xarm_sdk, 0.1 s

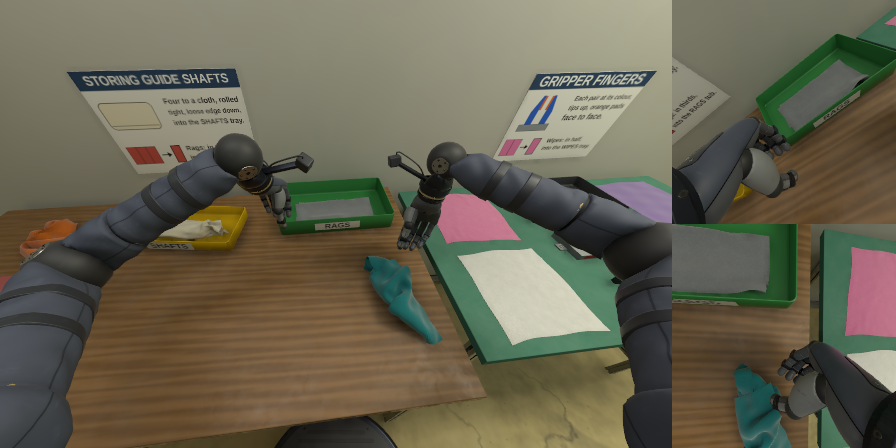R 511 -168 934, -55 38 -74, 66 -34 -67, 28, tips 15 25 125, 21 68 125, 4 69 125, -12 69 122, -27 71 109. L 546 129 988, -13 -9 -99, -99 -4 13, 30, tips 15 -24 124, 21 -69 125, 4 -69 125, -13 -70 122, -28 -71 109. Base. Head 0 44. Camera 132 0 1368, 72 0 -70, 0 -100 0
right.set_servo_cartesian([511.4, -168.3, 933.8, -138.0, -3.7, 59.7])
right.set_gripper_position(252)
right.move_thumb(14.9, 25.0, 124.9)
right.move_index(21.0, 68.3, 125.3)
right.move_middle(3.8, 68.6, 125.2)
right.move_ring(-12.0, 69.0, 122.0)
right.move_little(-27.1, 71.0, 109.1)
left.set_servo_cartesian([546.3, 129.3, 988.0, 172.2, -4.6, -87.1])
left.set_gripper_position(266)
left.move_thumb(14.9, -24.4, 124.0)
left.move_index(21.0, -69.3, 125.4)
left.move_middle(4.2, -69.5, 125.0)
left.move_ring(-12.9, -69.6, 121.9)
left.move_little(-27.8, -71.3, 109.5)
base.move(0.0, 0.0, 0.0)
head.move(0.1, 44.1)

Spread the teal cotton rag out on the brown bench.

right.set_servo_cartesian([510.2, -167.2, 931.1, -138.0, -3.7, 59.7])
right.set_gripper_position(250)
right.move_thumb(14.8, 25.3, 124.8)
right.move_index(21.0, 68.6, 125.3)
right.move_middle(3.8, 68.8, 125.2)
right.move_little(-27.0, 70.9, 109.1)
left.set_servo_cartesian([546.3, 129.4, 987.9, 172.2, -4.6, -87.1])
left.set_gripper_position(267)
left.move_thumb(15.1, -24.2, 124.0)
left.move_index(21.0, -68.7, 125.3)
left.move_middle(4.2, -68.8, 125.0)
left.move_ring(-12.9, -68.9, 121.8)
left.move_little(-27.7, -71.2, 109.5)
base.move(0.1, 0.0, 0.0)
head.move(0.0, 44.1)
